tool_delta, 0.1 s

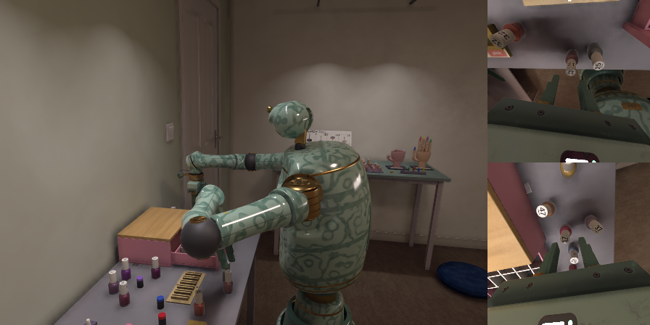R -214 550 1434, -1 100 0, 18 0 98, 38. L -42 550 936, 28 95 -14, 42 1 91, 37. Base. Camera 661, 0 23 97, 100 -1 0

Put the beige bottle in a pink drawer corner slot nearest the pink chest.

R500500500 L506501512 B500500500
